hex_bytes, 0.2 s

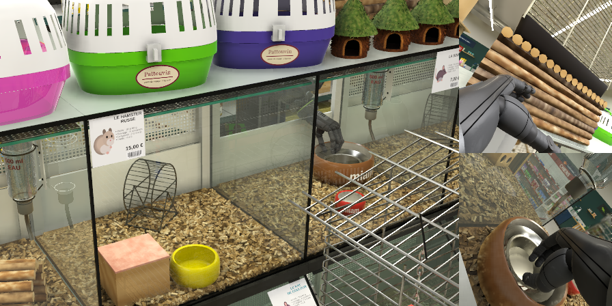R 299 728 1711, 12 98 -17, 88 -18 -43, 18, tips 13 24 104, 17 55 105, 3 55 105, -11 55 102, -23 57 92. L 303 314 1940, -63 6 -77, -69 42 60, 81, tips 13 10 103, 18 -89 104, 3 -90 105, -11 -90 102, -24 -88 86. Camera 797, 0 40 92, 100 -1 0

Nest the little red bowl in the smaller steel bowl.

6E68767A17F37AC73AAB98017BD8008008348008008477FF8008438007FC845800800800800800800800000800800800800800800800800800800800800800800800
